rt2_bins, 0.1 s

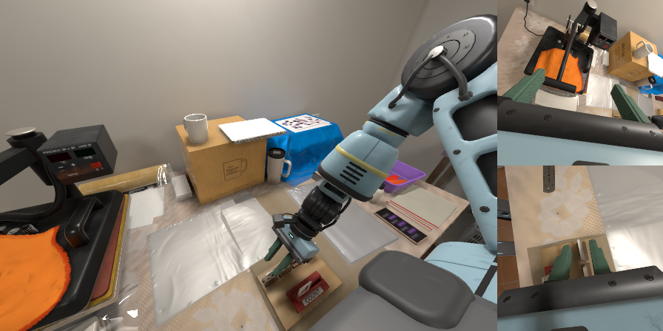R 356 -209 101, 2 58 -82, 100 -1 1, 30. L 368 398 580, 75 -17 -64, -2 -97 24, 110. Base. Head -29 34. Camera 191 -42 573, 73 -40 -56, -48 -88 0

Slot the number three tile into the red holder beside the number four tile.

0 128 128 128 128 128 128 185 128 128 128 128 128 128 0 128 128 128 128 128
